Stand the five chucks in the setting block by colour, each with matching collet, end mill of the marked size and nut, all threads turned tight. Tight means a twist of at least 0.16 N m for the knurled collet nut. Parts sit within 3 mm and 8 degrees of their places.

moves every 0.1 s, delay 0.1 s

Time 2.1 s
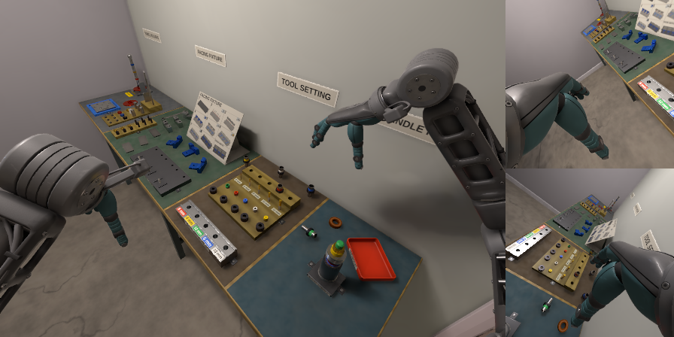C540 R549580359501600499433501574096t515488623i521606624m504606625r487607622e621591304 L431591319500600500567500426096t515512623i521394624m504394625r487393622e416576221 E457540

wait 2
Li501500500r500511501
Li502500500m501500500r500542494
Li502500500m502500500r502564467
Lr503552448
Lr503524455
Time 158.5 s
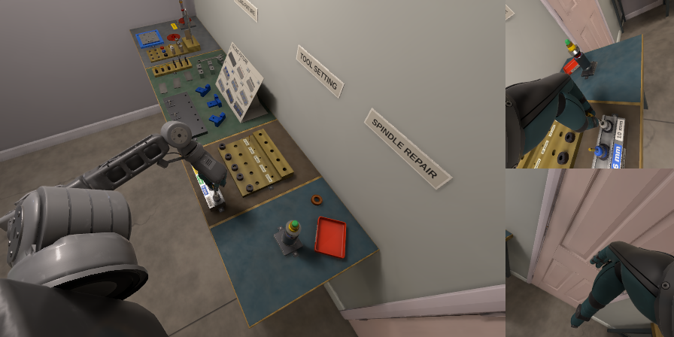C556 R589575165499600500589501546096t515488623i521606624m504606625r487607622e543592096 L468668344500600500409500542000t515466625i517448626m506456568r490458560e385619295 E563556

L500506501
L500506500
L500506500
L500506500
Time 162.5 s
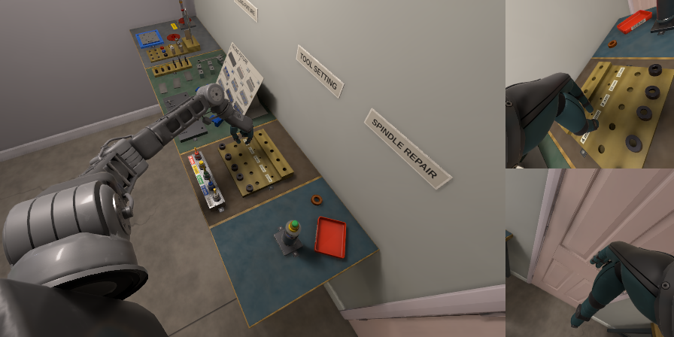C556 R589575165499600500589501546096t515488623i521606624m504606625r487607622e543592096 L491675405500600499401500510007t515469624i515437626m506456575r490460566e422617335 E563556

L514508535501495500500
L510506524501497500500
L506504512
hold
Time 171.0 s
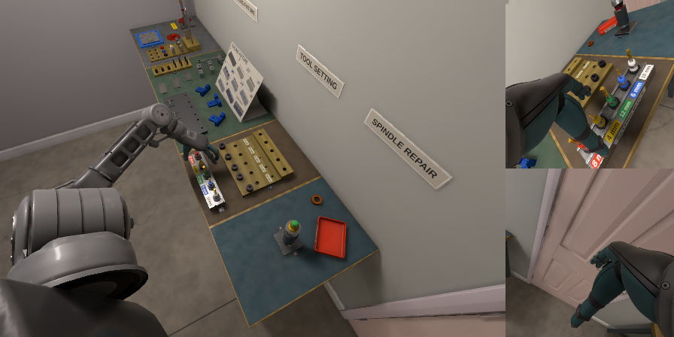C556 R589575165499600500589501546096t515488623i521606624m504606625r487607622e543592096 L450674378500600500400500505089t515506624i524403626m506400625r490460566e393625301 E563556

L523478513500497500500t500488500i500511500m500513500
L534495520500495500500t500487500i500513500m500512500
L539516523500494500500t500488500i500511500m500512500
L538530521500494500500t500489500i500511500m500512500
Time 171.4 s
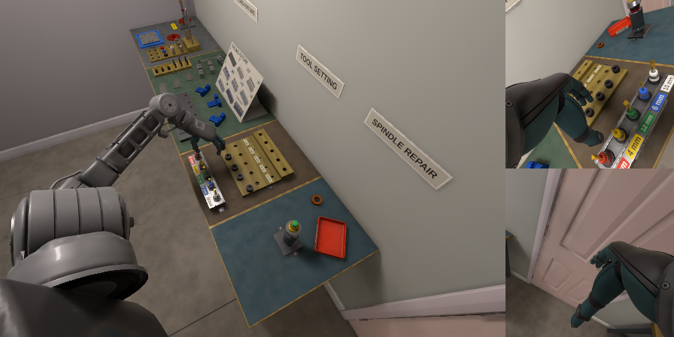C556 R589575165499600500589501546096t515488623i521606624m504606625r487607622e543592096 L462670385500600500400500499056t515489624i523420625m506417625r490460566e398625310 E563556

L534531519501494500500t500490500i500505500m500511500
L525526515501495500500t500498500i500505500m500505500
L518519511t500498500i500503500m500503500
L510510506i500502500
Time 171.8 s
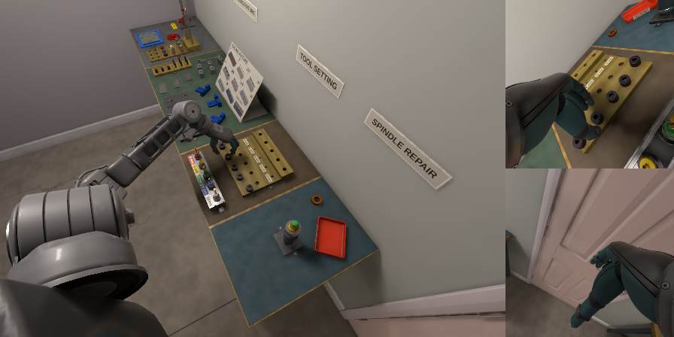C556 R589575165499600500589501546096t515488623i521606624m504606625r487607622e543592096 L473681392500600500400500492041t515482625i523426626m506426625r490460566e406627316 E563556

Lt500496499i500502499m500502499r500500498
Lt500498500i500501500m500501500r500501500
Lt500496500i500502500m500502500r500500498
Lt500499500i500500501m500500501r500500501
L499504499t499500500i500499500
L499510499t500501500
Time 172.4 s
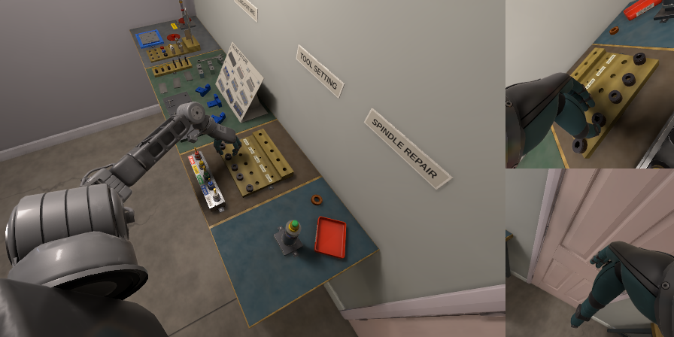C556 R589575165499600500589501546096t515488623i521606624m504606625r487607622e543592096 L474682393500600500400500492034t515478624i523429626m506428625r490460565e407628316 E563556

L499514499
L500514500
L500510500500499500500t500495500i500505500m500506500
L500506500
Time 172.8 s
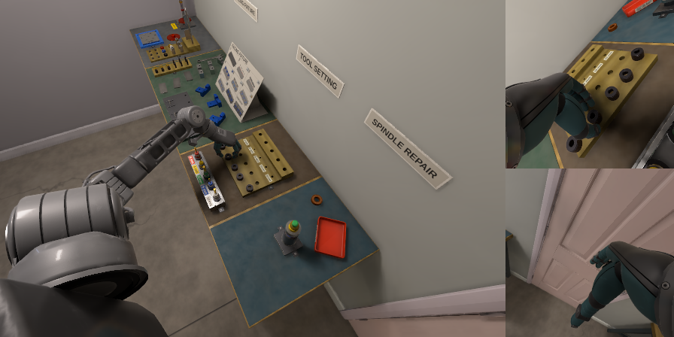C556 R589575165499600500589501546096t515488623i521606624m504606625r487607622e543592096 L474687392500600500400500492036t515478624i523428625m506428626r490460566e408629316 E563556

L500502500t500495500i500505500m500506500
Lt500496500i500505500m500506500
Lt500496500i500505500m500506500
Lt500496500i500505500m500506500
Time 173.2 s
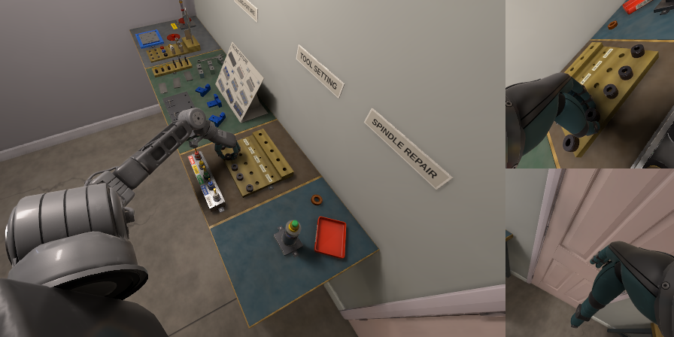C556 R589575165499600500589501546096t515488623i521606624m504606625r487607622e543592096 L474688392500600500400500491024t515473624i523433625m506435626r490460566e408629315 E563556

Lt500501500i500505500m500500499
Lt500496499i500502500m500503499
Lt501490497i499503498m500505497r500500498
L500499500t501487497r500500497
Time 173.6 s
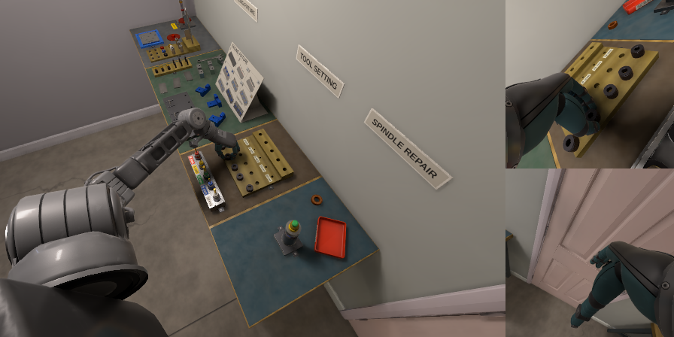C556 R589575165499600500589501546096t515488623i521606624m504606625r487607622e543592096 L474688392500600500400500491021t515473625i524437626m506438626r490460566e408629315 E563556

L499492499500497500500i499504498m500505498
L497483499500493500500r500500497
L494479497500487500500i500506499m500506498r500500497
L491479495500482500500
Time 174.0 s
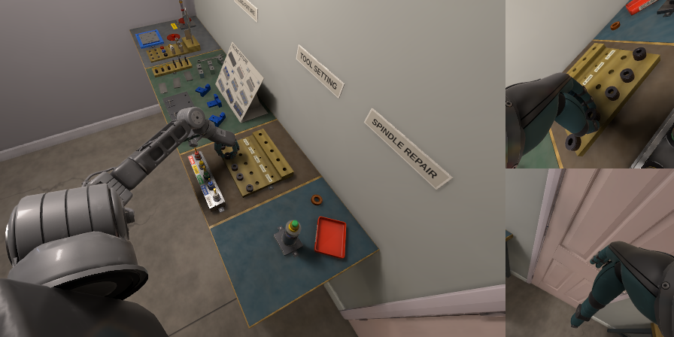C556 R589575165499600500589501546096t515488623i521606624m504606625r487607622e543592096 L473684392500600500401500485019t516471624i523436625m506438625r490460562e405629313 E563556

L489481493500480499500i499506499r500500497
L487483493500479499500t500488497m500507498
L487485493500479500500t501486496i499506498m500507497r500499497
L487486492500480500500t501485496i499507498m500508497
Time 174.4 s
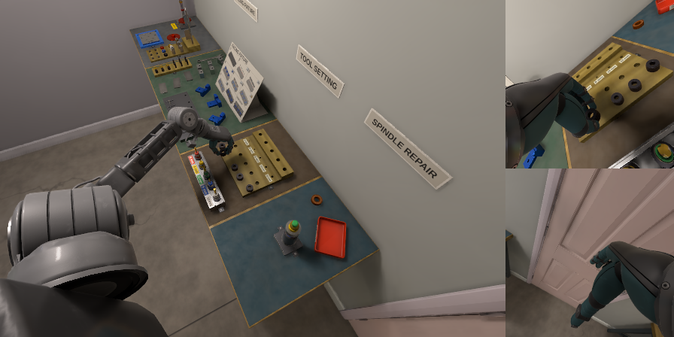C556 R589575165499600500589501546096t515488623i521606624m504606625r487607622e543592096 L469676389500600500409500458019t515471624i524437625m506438626r490460559e400630303 E563556

L487486493500480500500
L487486493500480500500r500499499
L487486493500479500500
L487486492500479500500
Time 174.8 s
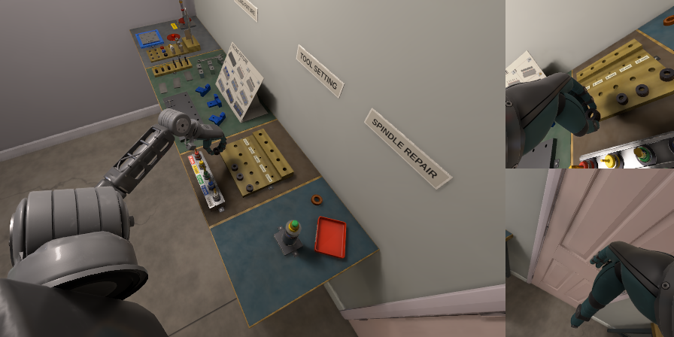C556 R589575165499600500589501546096t515488623i521606624m504606625r487607622e543592096 L463670386500600501424501435019t515471624i524437625m507438626r490458557e398632295 E563556

L486487491499479500500r500499499
L484489491499480500500
L482493491500480500500
L481498489500480500500
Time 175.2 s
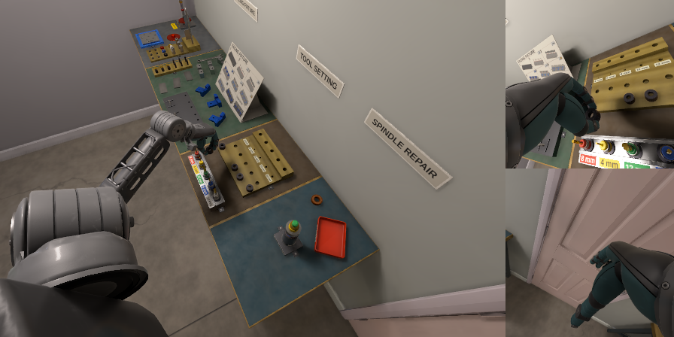C556 R589575165499600500589501546096t515488623i521606624m504606625r487607622e543592096 L457666383500600500446500416019t515471624i524437625m507438626r490457556e398635286 E563556

L482502489500481500500
L483504490500484501500
L489503494500491501500
hold
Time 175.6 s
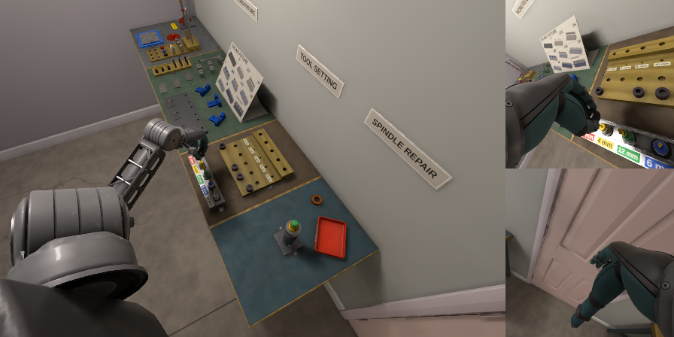C556 R589575165499600500589501546096t515488623i521606624m504606625r487607622e543592096 L450666379500600500469500405019t515471624i524437625m507438626r490457556e401637277 E563556

L500500500500500500500
hold
hold
hold
hold
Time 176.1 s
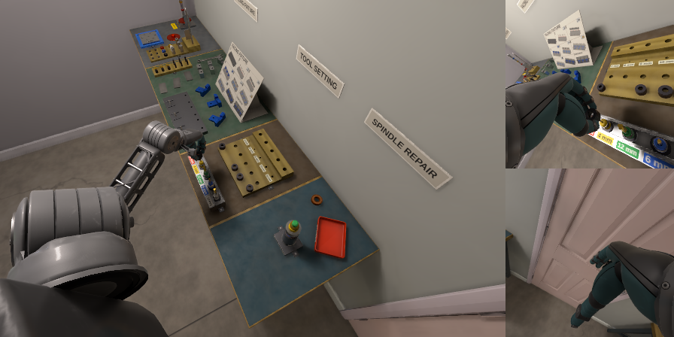C556 R589575165499600500589501546096t515488623i521606624m504606625r487607622e543592096 L450666378500600500469500405019t515471624i524437625m507438626r490457556e401637277 E563556

L500501501
L500502501
L500504500
L500505500
L500506500
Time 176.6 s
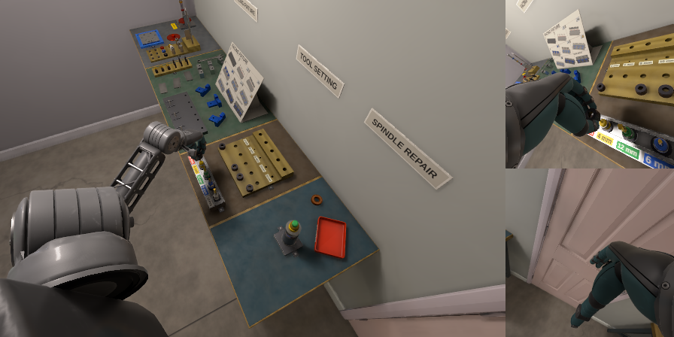C556 R589575165499600500589501546096t515488623i521606624m504606625r487607622e543592096 L450668378500600500469500405019t515471624i524437625m507438626r490457556e401637277 E563556

L500506500
L500507500
L500507500
L501506500
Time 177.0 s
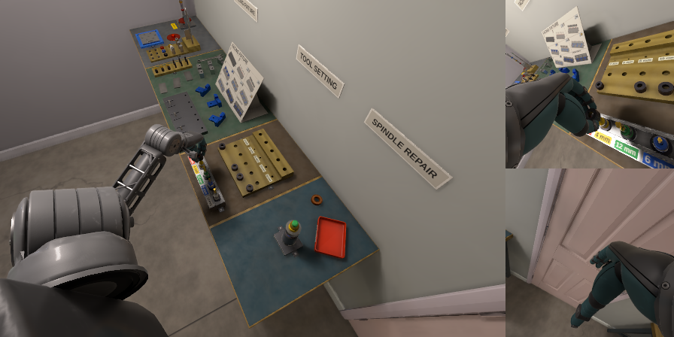C556 R589575165499600500589501546096t515488623i521606624m504606625r487607622e543592096 L450671379500600500469500405019t515471624i524437625m507438626r490457556e401638276 E563556

L501505500t502485496
L500506500e497498500
L499506500e493495501
L499506500e491494503
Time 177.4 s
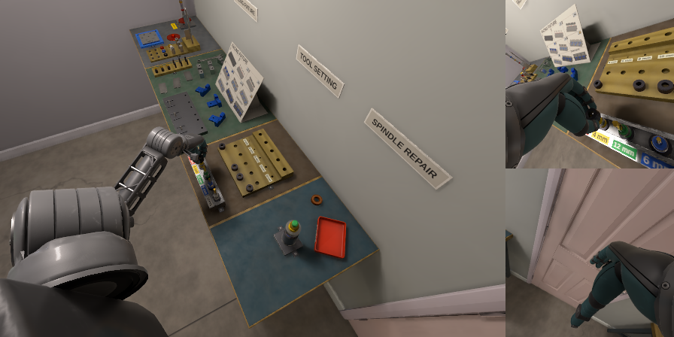C556 R589575165499600500589501546096t515488623i521606624m504606625r487607622e543592096 L450673378500600500469500405019t516471624i524437625m507438626r490457556e400637276 E563556

L500506500e492494503
L500506500e495496501
L500506500e499499500
L500506500e501501499
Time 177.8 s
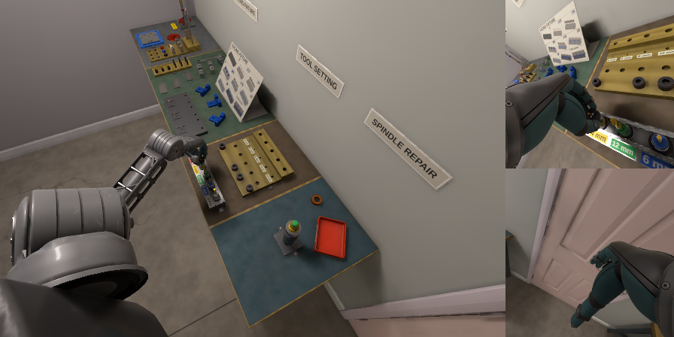C556 R589575165499600500589501546096t515488623i521606624m504606625r487607622e543592096 L450676378500600500469500405019t516471624i524437625m507438626r490457556e398636277 E563556

L500506500e501501499
L500506500
L500506500
L500506500
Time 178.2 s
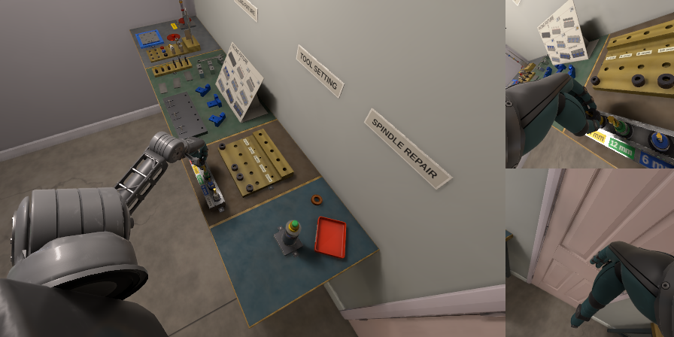C556 R589575165499600500589501546096t515488623i521606624m504606625r487607622e543592096 L450678378500600500469500405019t516471624i524437625m507438626r490457556e399636276 E563556

L500506500
L500500500
Lm499506498
hold
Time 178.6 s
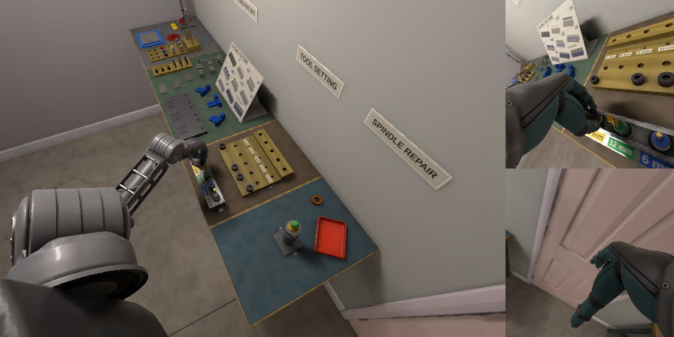C556 R589575165499600500589501546096t515488623i521606624m504606625r487607622e543592096 L450679378500600500469500405018t516471624i524437625m506439625r490457556e399636276 E563556

hold
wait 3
L501500500500513500500t501482494i498508497m500507497
L501501500500532500500
L500501501500545500500
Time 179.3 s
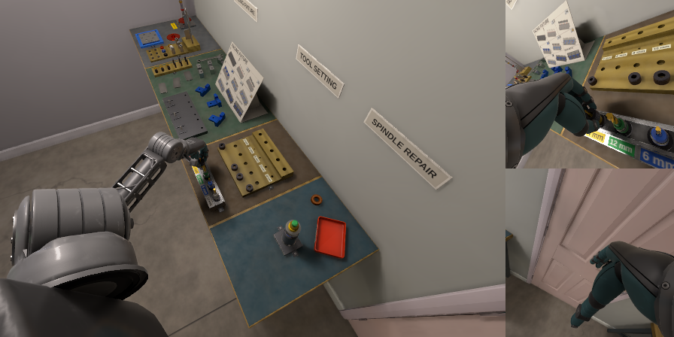C556 R589575165499600500589501546096t515488623i521606624m504606625r487607622e543592096 L450679378500600500451500413018t516471624i523437625m506439625r490457556e393631280 E563556

L500500500500549500500
L501500500500549500500
L501500500499549500500
L501500500499549499500
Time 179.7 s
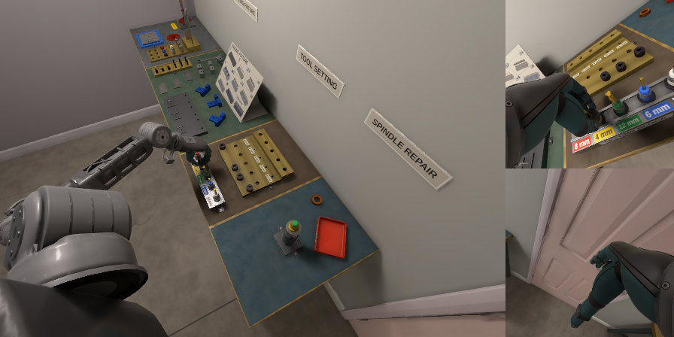C556 R589575165499600500589501546096t515488623i521606624m504606625r487607622e543592096 L450679378499600500411499454018t516471624i523437625m506439625r490457556e384619291 E563556

L501501500500549499500
L501501500500549499500
L501501500500549500500
L501501500500543500500
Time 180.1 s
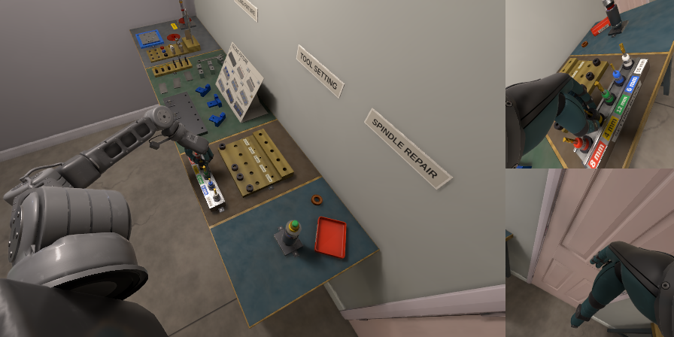C556 R589575165499600500589501546096t515488623i521606624m504606625r487607622e543592096 L450679378500600500402500520018t516471624i523437625m506439625r490457556e386614307 E563556

L501501500500534500500
L500501500500520500500
L500501500500509501500
L500501500t499483495
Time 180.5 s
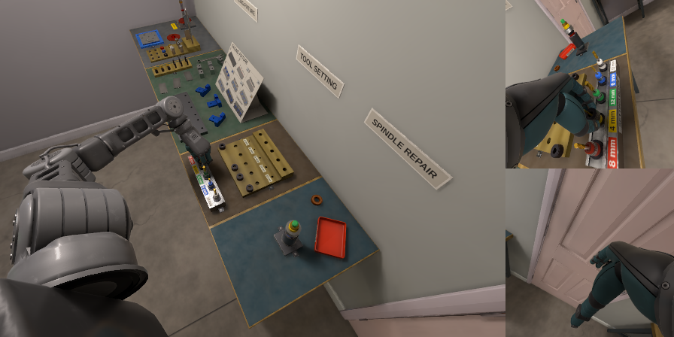C556 R589575165499600500589501546096t515488623i521606624m504606625r487607622e543592096 L450679378501600500418500558018t517471624i523437625m506439625r490457556e392610320 E563556

hold
hold
hold
L500500499500498500500t499489497i500506499m500505499
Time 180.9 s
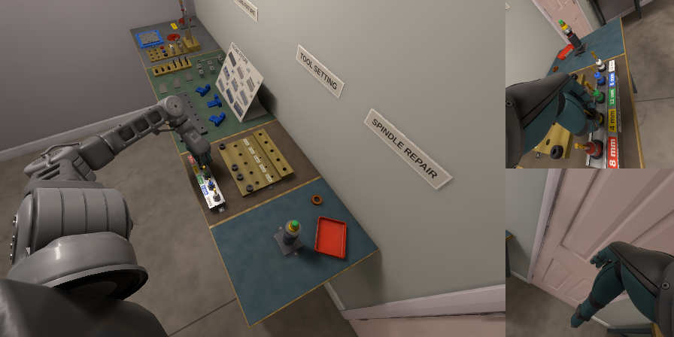C556 R589575165499600500589501546096t515488623i521606624m504606625r487607622e543592096 L450679379500600500418500558018t516471624i523437625m506439625r490457556e392610320 E563556

L499500499500495500500t500497500i500501500m500501500
L499500499500489500500t500501500i500498500m500499500
L499501499500481500500t501503500i499496500m500497500
L499501499500466500500t501504500i500495500m500496500
